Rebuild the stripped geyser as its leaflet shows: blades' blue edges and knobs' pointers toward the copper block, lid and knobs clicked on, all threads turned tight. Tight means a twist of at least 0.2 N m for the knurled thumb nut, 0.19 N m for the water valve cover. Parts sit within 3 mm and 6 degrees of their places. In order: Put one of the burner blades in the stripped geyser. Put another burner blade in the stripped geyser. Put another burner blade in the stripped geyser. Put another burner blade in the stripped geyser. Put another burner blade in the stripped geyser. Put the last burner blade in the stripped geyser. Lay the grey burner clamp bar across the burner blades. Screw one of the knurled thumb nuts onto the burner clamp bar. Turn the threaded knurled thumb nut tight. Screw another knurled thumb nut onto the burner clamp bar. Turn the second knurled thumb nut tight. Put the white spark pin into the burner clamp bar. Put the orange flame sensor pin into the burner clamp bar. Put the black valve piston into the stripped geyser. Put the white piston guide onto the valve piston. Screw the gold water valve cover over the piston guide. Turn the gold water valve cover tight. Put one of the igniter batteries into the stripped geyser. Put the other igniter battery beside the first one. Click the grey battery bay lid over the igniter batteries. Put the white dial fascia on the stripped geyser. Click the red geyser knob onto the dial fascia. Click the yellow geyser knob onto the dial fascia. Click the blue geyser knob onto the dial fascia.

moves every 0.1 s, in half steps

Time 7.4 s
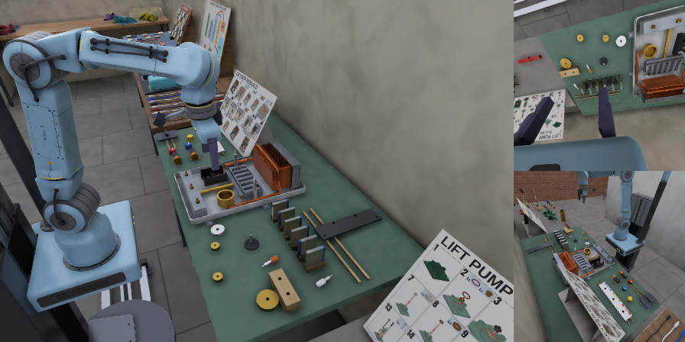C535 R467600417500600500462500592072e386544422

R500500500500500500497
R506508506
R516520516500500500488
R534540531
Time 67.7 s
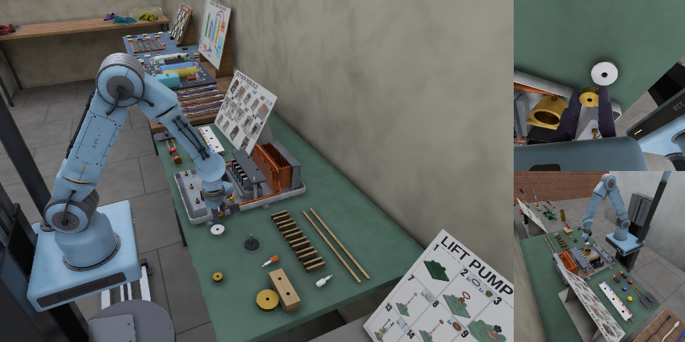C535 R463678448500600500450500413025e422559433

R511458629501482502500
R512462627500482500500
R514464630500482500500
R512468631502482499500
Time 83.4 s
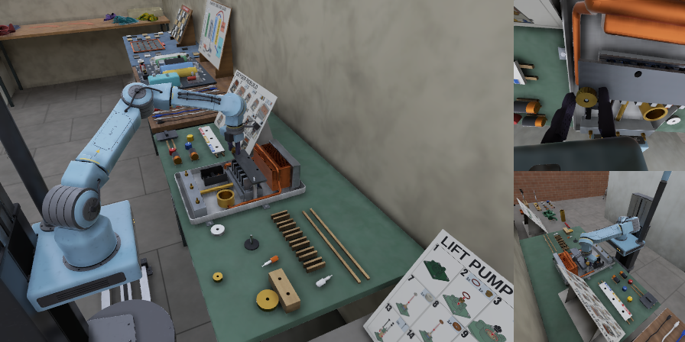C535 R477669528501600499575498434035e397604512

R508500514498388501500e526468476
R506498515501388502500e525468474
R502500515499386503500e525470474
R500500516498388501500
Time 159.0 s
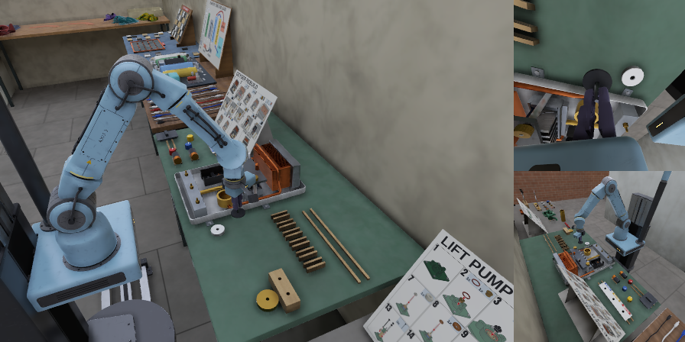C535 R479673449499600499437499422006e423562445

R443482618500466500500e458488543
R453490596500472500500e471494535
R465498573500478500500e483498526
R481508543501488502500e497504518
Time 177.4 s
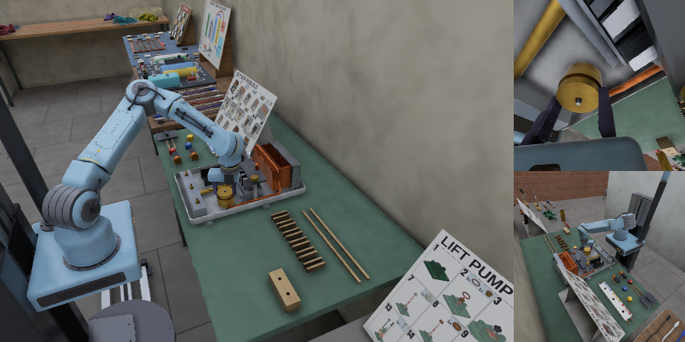C535 R474680476500600500598500478056e403600508

R487504473501618497500e490560531
R482504476499614498500e488566532
R477504481499616498500e486568531
R473504485499616498500
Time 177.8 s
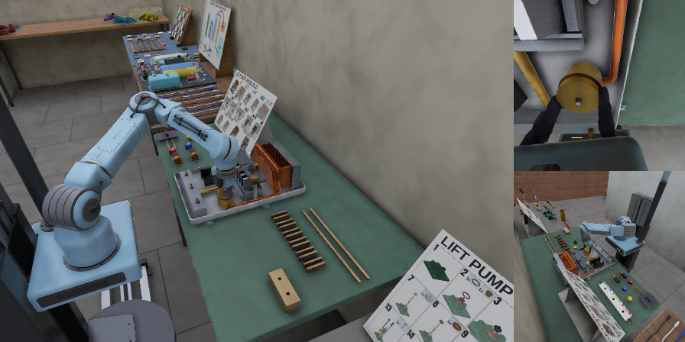C535 R470680472501600500546500411056e402613514

R472504491499618498500
R472504495500614500500
R475504500500600500500
R480504505500582500500e484558516
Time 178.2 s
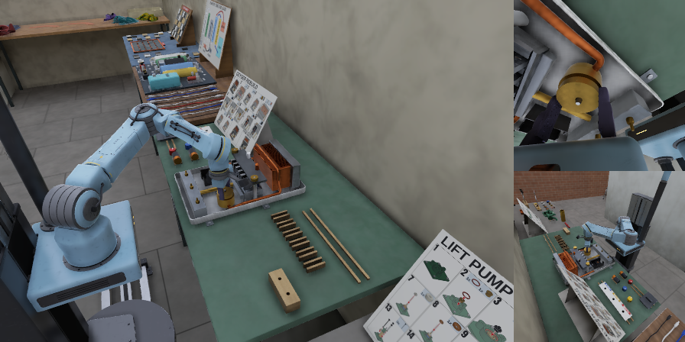C535 R465680472501600500468500405056e398625518

R488504502500548500500e492540509
Re498516504
R499504498500502500500
hold
R500498500
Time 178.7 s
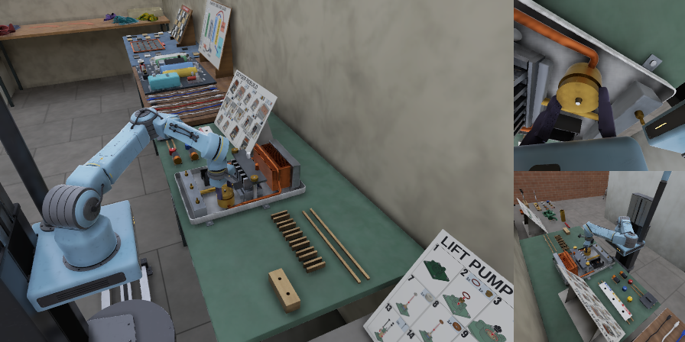C535 R464680472501600499454500411056e397630520

hold
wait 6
R500498500500500500510
R500500500
hold
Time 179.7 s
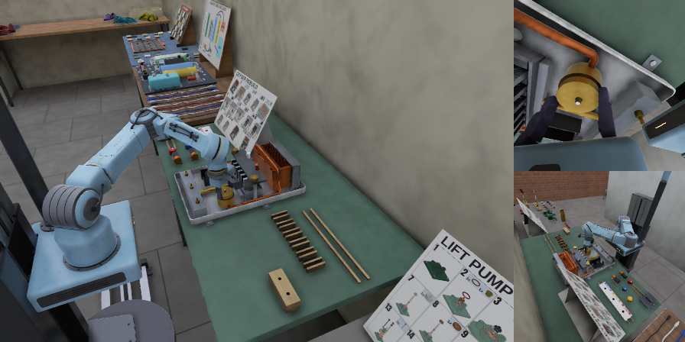C535 R464680472501600500455500411066e397630520

hold
hold
R504502495500478500500
R512502489500446500500
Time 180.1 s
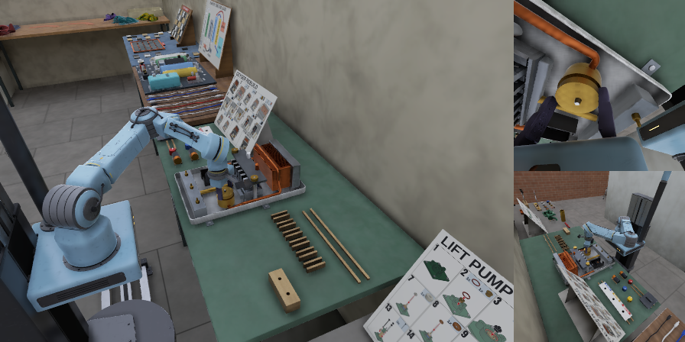C535 R464680471501600499466500406066e397629519

R520500486501418502500
R525498495500398500500
R530500504500388500500
R528500512498386501500e517446477
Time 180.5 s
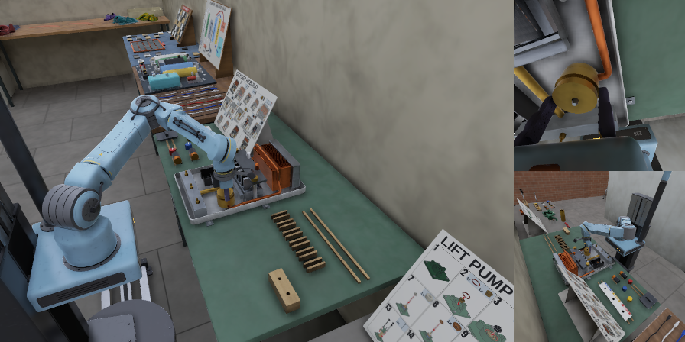C535 R470680471500600500542500409066e401616515

R526498517500386500500e514448476
R520498523500386500500
R518498527500386500500
R511500531500386500500
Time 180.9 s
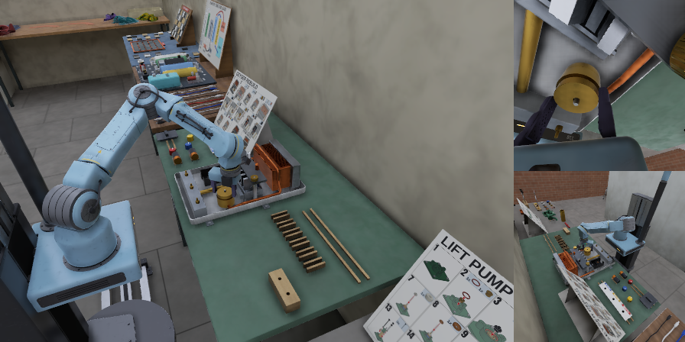C535 R474680476500600500597500474066e404604509

R503500530500386500500e500450475
R496498530500388500500e497452474
R489498529498386501500e495450471
R484500528498386501500e494450469
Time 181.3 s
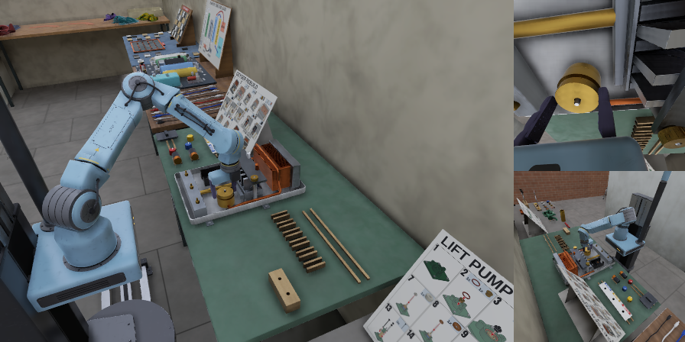C535 R473680482500600499582500557066e403593503

R479500524500386500500e495448466
R475498517500388500500e497448463
R471498510500388500500e498448460
R469500506500388500500
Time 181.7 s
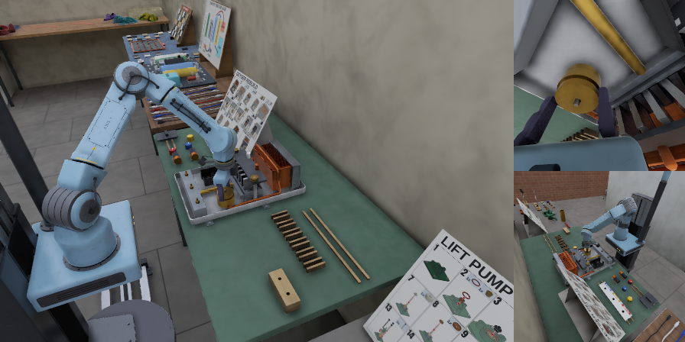C535 R467680485500600500509500600066e403581495

R469500499500386500500
R470498492498386501500
R472500484497386499500e510458446
R476500479500386500500e513464446
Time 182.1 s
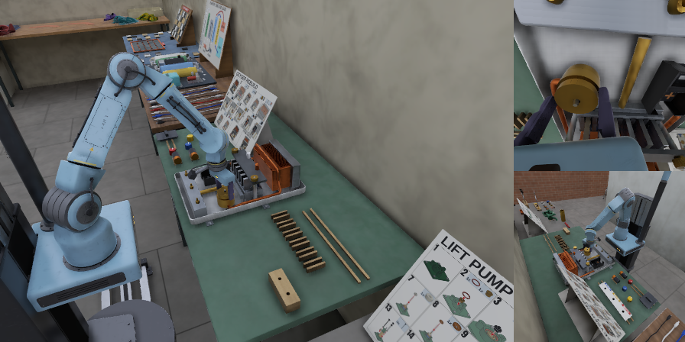C535 R461680483500600499429501571066e405571483

R483498475500386500500
R489498472500388500500
R492500470500388500500
R501500469500386500500
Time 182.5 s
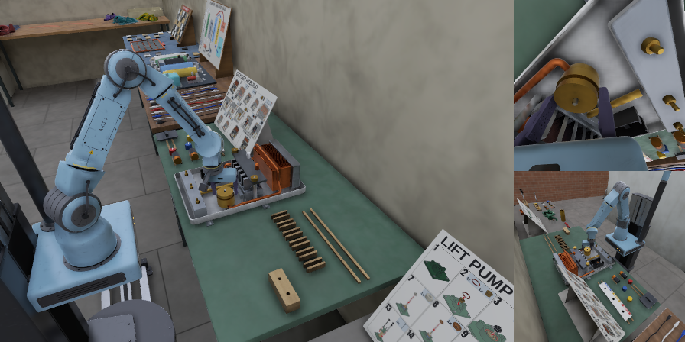C535 R459680477500600500400500491066e410564470

R508500470500386500500e529488449
R514500471500386500500
R518500476500386500500
R525498479500386500500
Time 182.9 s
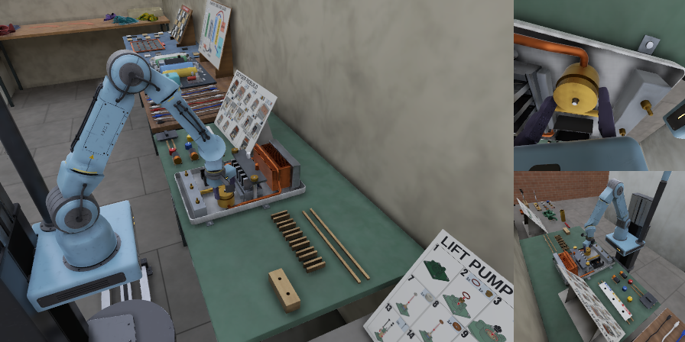C535 R462680471500600500442500418066e417562458

R525498488500396500500
R524500498500410500500
R517502502500440500500e526506469
R508500502500474500500e516502479
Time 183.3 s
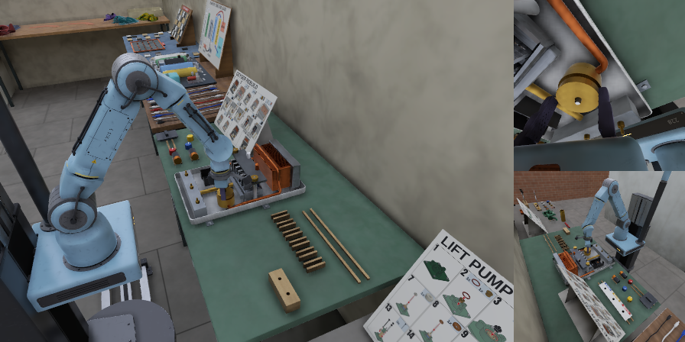C535 R467680471500600500496500400066e423563450

hold
hold
R498502501500506500460
R492502502500534500460
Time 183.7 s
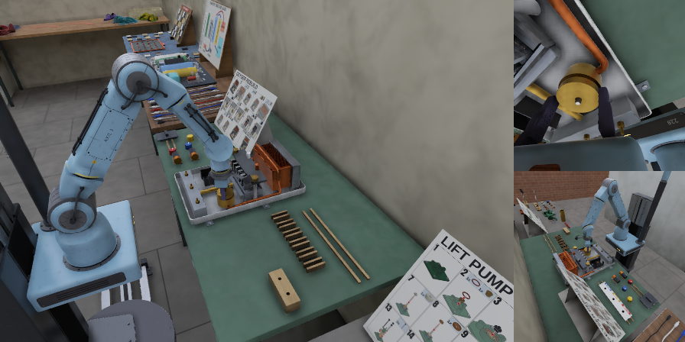C535 R466680471500600500492500400058e424563449

R484500504500568500460
R478500510500594500490
R477500516500610500490
R480502521502618499490e466502549
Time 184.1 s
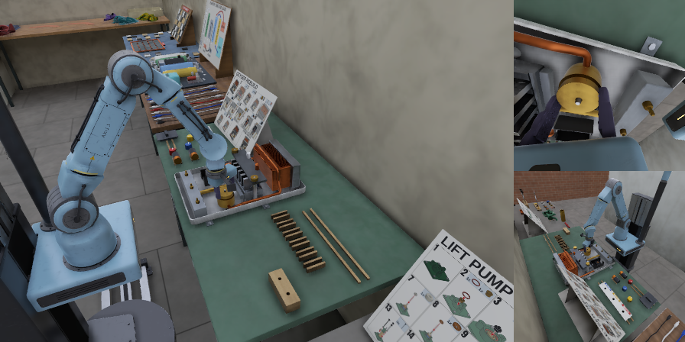C535 R462680473500600499428500431057e419562456

R484502525502616499500e466506554
R490502527502618499500e469508555
R497502527502616499500e473512554
R502502529502618499500
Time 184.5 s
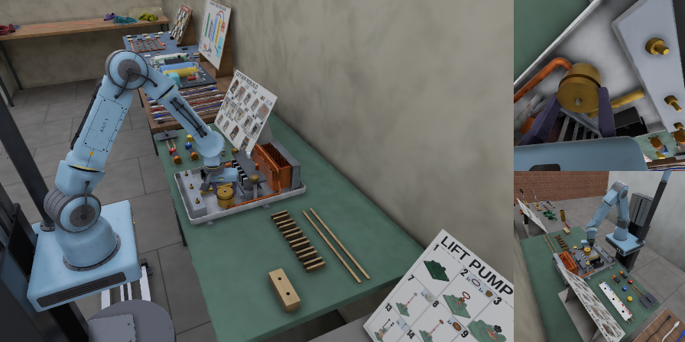C535 R460680478500600499400500501057e412564467

R509502527500618500500
R514502524500618500500
R520502519502618499500e479532560
R524502514502618499500
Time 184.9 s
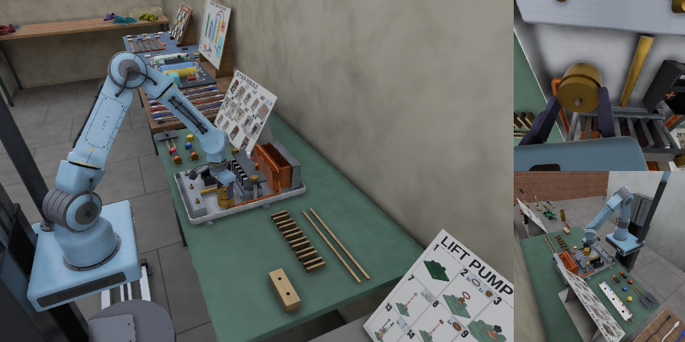C535 R463680484500600500446500584057e407569480

R526502508500618500500
R527502503500620500500
R528502496500618500500
R526502490500618500500e494550550
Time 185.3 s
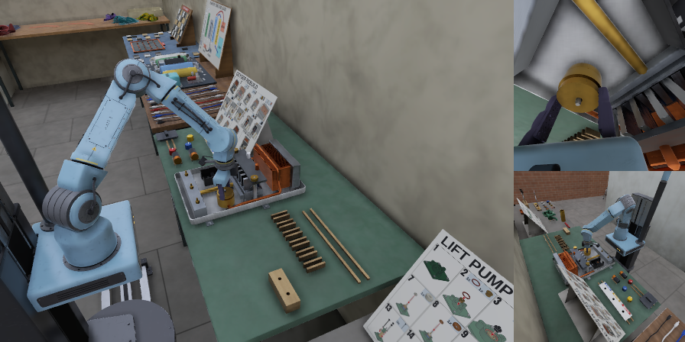C535 R469680485500600500531500595057e405578491

R522502483500618500500e494554550
R519502477500618500500e498552545
R515504473500618500500e499550539
R508504470500618500500e498552538
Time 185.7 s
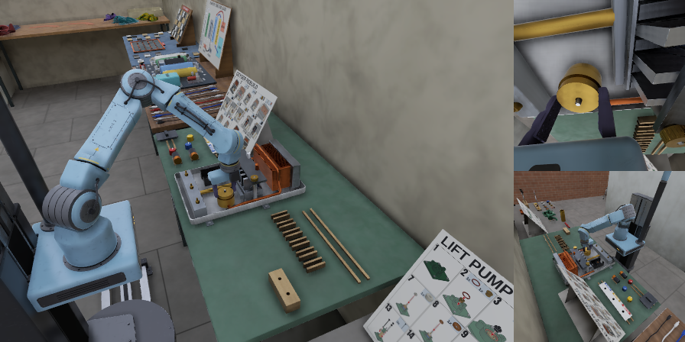C535 R473680481500600500589500546057e404589500

R501504469500618500500e496552537
R497502470499616498500e495554535
R489504469500616500500e492554534
R484504472500616500500e489556534
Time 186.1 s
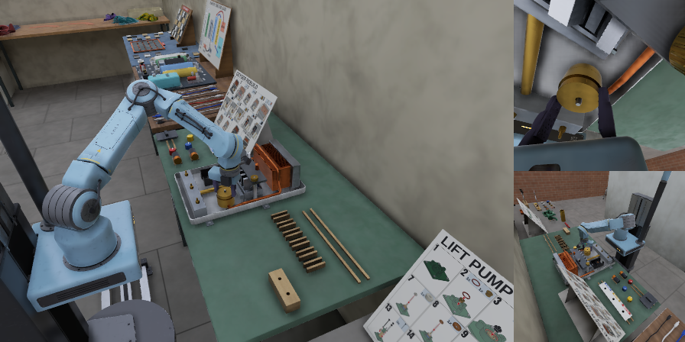C535 R473680474500600500587500450057e404600507

R477504476498616501500e487560533
R473504481498616501500
R471504486498614501500
R473504493500600500500
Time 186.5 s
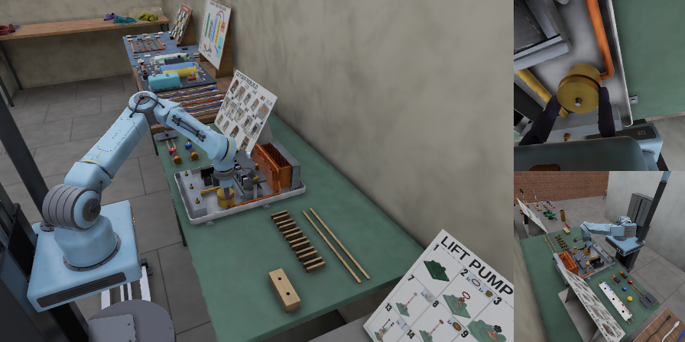C535 R468680471501600500519500402057e401612514

R476504498500584500500
R487504501498548501500
R494504501
hold
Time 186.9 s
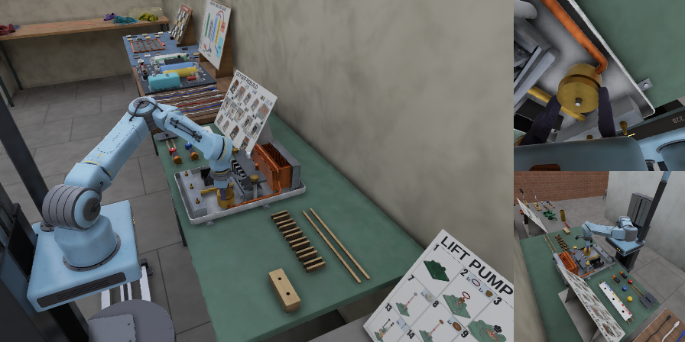C535 R466680471501600500489500401057e399618516

hold
R500500500500500500500
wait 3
R500500500500500500510
R500500500500500500509
hold
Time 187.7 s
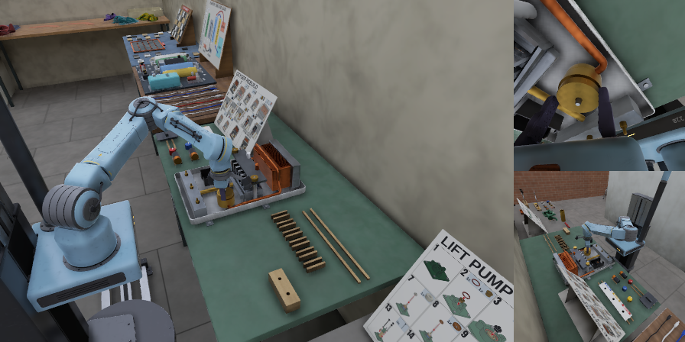C535 R466680471501600500489500401066e399618516

hold
R502500499500488500500
R509502495498460501500
R518502495498430501500
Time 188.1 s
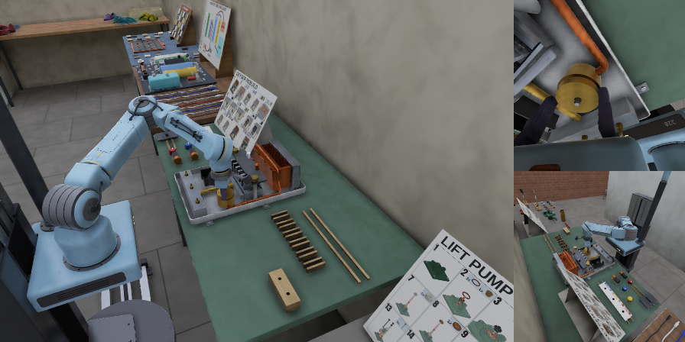C535 R467680470501600499503499400066e399616516

R524502502501408502500
R525500511501396502500
R523498517500392500500e515450473
R519498521500392500500e509454476
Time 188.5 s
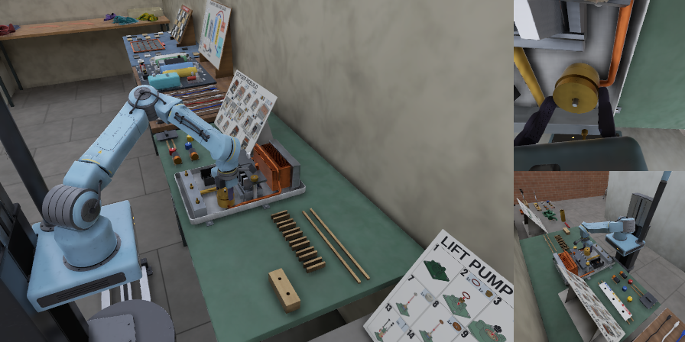C535 R472681472500600500563500422066e404605510

R515500526500390500500e509452472
R510500529500392500500e505452472
R503498530500394500500e502454471
R498498529500394500500e502454471
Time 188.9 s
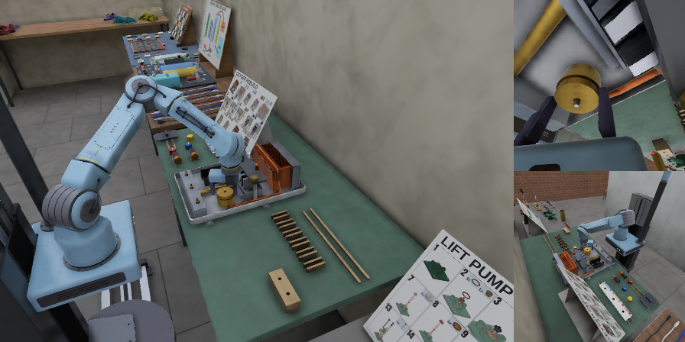C535 R475680478500600500600500504066e405595504

R493500527500392500500e499454470
R485500527500392500500e498454469
R481500523498392501500e496454465
R478498517498394501500e498456464
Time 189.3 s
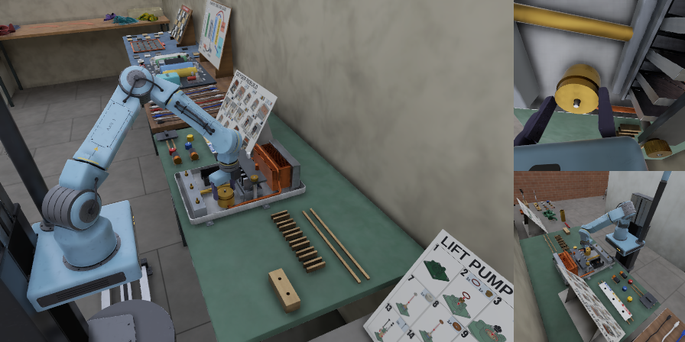C535 R472681484500600500565500576066e405584496

R475498512500394500500e499456462
R472500507500392500500
R470500501500392500500
R470500496500394500500
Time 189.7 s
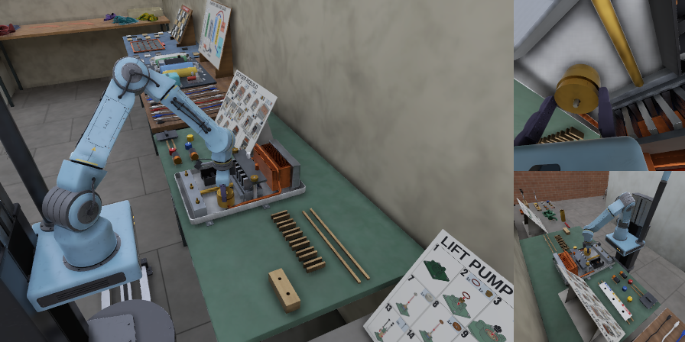C535 R466681485500600500487500599066e406575487

R473498490500394500500
R477498483500392500500e510468453
R479500480500392500500e512472452
R483500478499392498500
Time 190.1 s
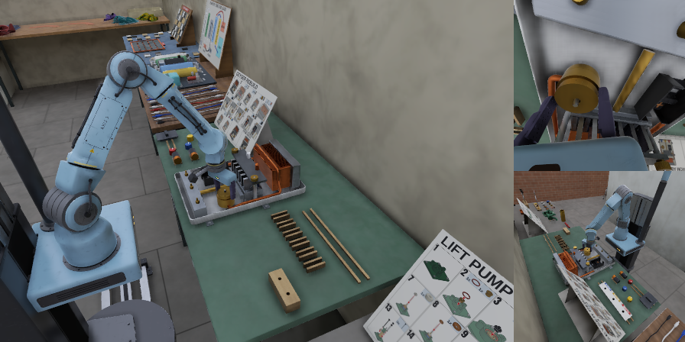C535 R460681482500600500419500558066e408567476

R490500471499392498500
R494500469498392501500
R502500471498394501500
R507498473500394500500
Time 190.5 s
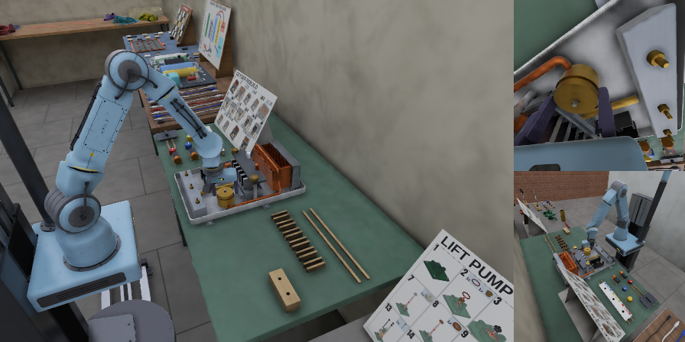C535 R459681476500600499402500480066e414563464

R512498472500392500500e528492452
R518500476500392500500e529498458
R522500483500394500500e531502457
R524500486500398500500e530504460
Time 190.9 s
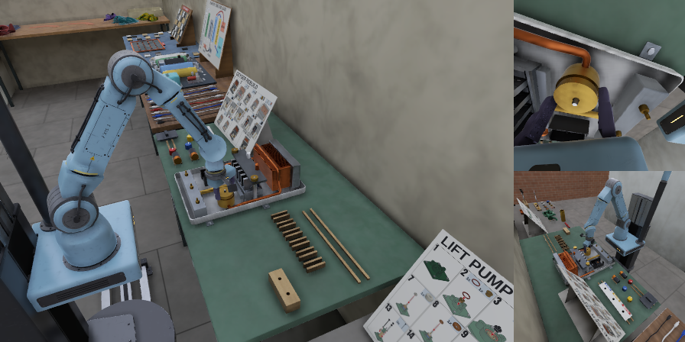C535 R463680471501600499448500414066e420562453

R523500496500410500500
R518500503500432500500
R511500503500466500500
hold
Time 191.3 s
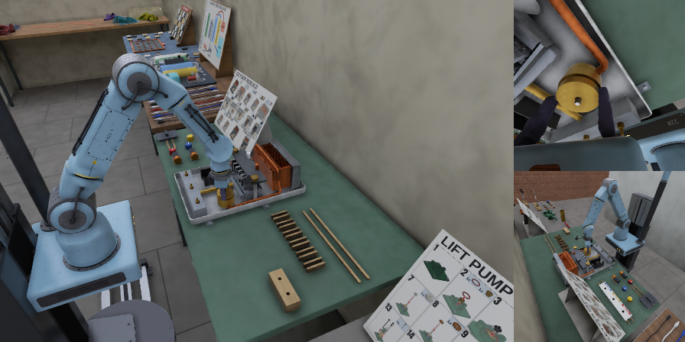C535 R467680471501600500497500400066e424563448

hold
R492500502500536500460
R484500504501572502460
R476500511501596502460
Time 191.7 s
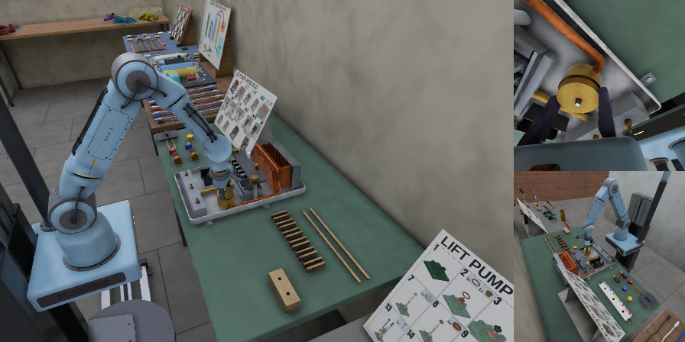C535 R465680471500600500471500404057e423563451

R477500516500610500490
R480500521500616500490
R484502525502616499490
R491502528502618499500
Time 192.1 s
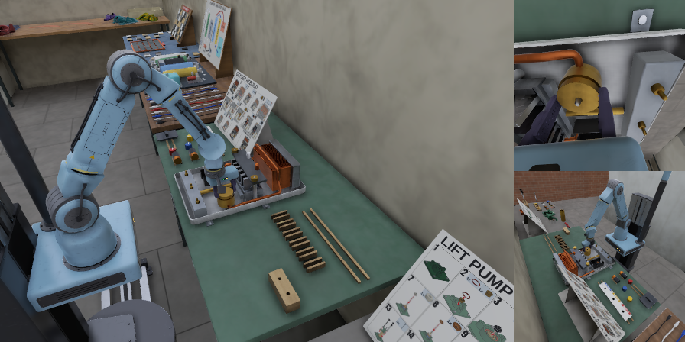C535 R460680475500600499409500459057e416563460

R495502528502616499500e470512556
R502502529500616500500
R509502527500618500500
R514502524502618499500
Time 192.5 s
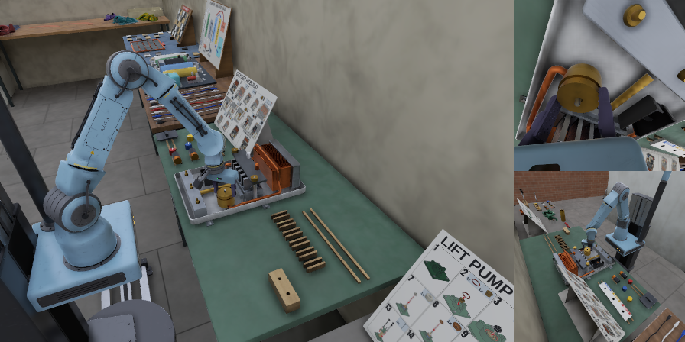C535 R460680481500600499410500544057e410566472

R521502520502618499500e478530559
R524502514500618500500
R527502510500620500500
R527502503500618500500
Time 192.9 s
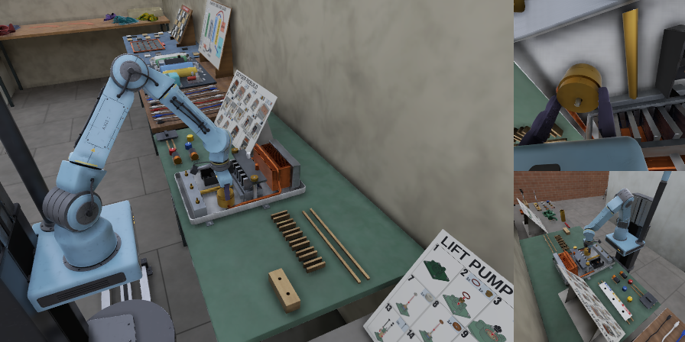C535 R465680485500600500477500597057e406573484

R528502496500618500500
R526502490500618500500e493546552
R524502482500620500500e493550552
R519502477499618498500
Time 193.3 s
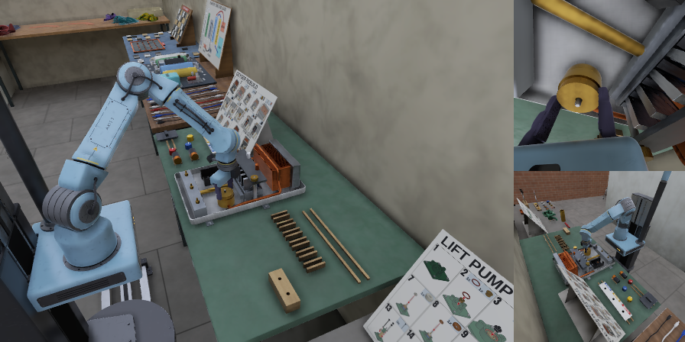C535 R471680484500600500561500579057e405583495

R515502473499616498500
R508504470500618500500
R503504468500618500500e494552538
R496502468499616498500e492556539
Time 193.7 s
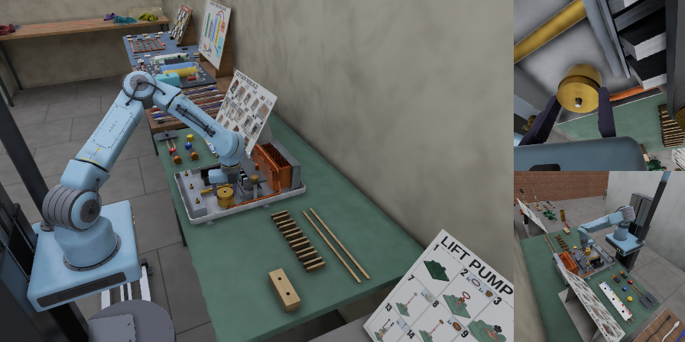C535 R474680478500600500600500504057e405593502

R489502469499618498500e490556538
R484504472500618500500e489558536
R479504475500616500500
R473504481498616501500
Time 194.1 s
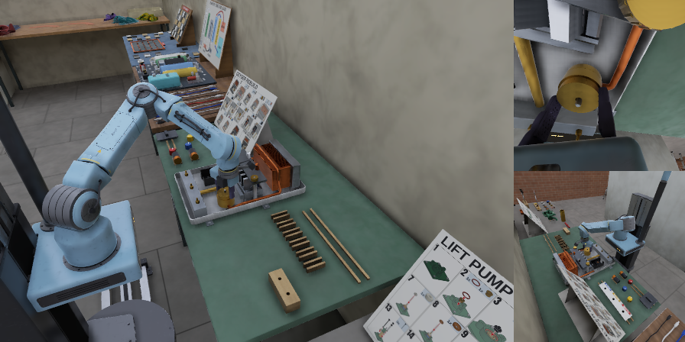C535 R472680473501600500566500425057e403604510

R471504486498616501500
R473504493498602501500
R476504498500584500500
R486504499500548500500
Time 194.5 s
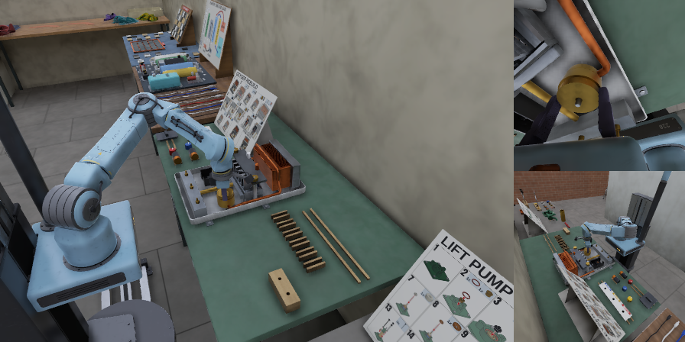C535 R467680471501600500497500400057e399615515

R494504501498518501500
hold
hold
R500500500500500500500
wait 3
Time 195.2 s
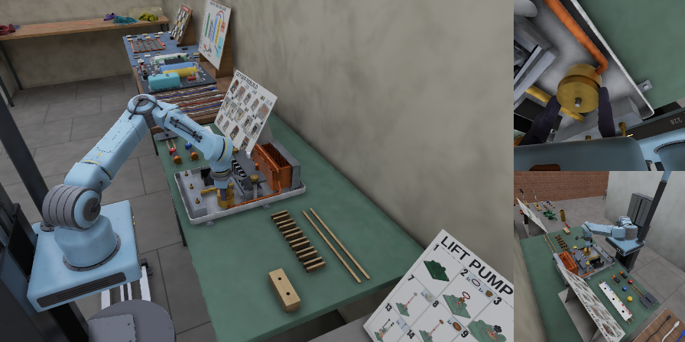C535 R466680471501600500491500400057e399616516

R500500500500500500510
hold
hold
hold
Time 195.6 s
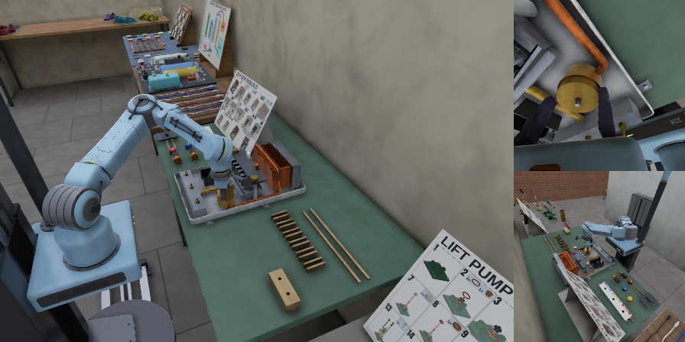C535 R466680471501600500491500400067e399616516

hold
R497484499500502500500
R495464499500498500500
R486458512500466500497
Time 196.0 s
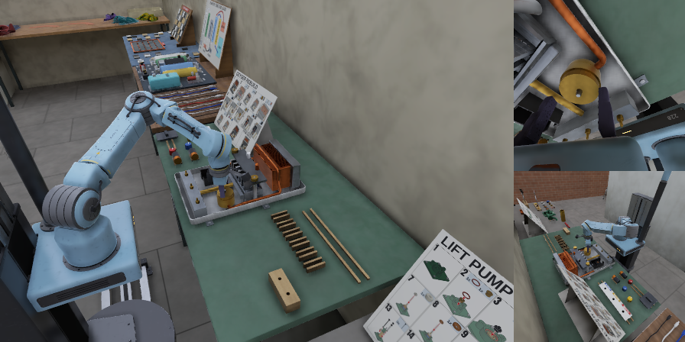C535 R466675471501600500495500400067e398612515

R479466532498430501500
R475480544498414501500
R476490543500412500500
R476492543500410500500
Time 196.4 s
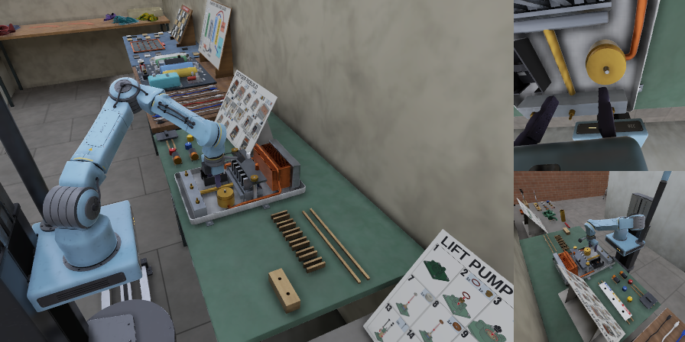C535 R460672480501600500556500417064e389600512

R475492544500408500496
R475494544500410500500
R476494543500412500500e474458478
R475494544498410501500e475460477
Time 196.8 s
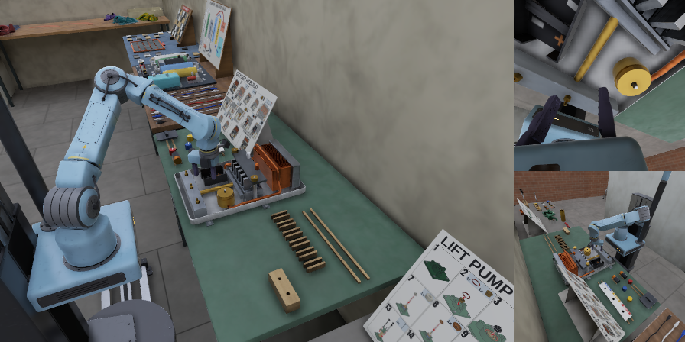C535 R455670490501600500596499473060e382589507

R475494544498410501496e480458472
R475494544500410500500e483458470
R476494543500410500500e488462470
R475494544500410500500e492464470
